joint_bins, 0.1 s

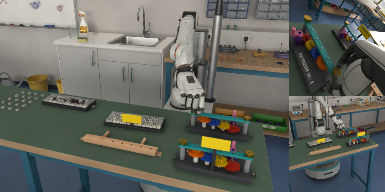R joints -5 -18 127 15 49 -59, 481 123 942, -1 1 -100, 82 57 -1, 10, tips 25 44 154, 25 87 156, 9 64 89, -14 61 80, -31 59 72. Torso joints 361. Base. Camera 1560 249 1513, -86 -30 -41, -32 95 0

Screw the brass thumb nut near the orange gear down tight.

123 125 131 112 121 162 0 128 128 128 128 128 128 128 128 128 128 128 128 128 128 128 128 128 128 128
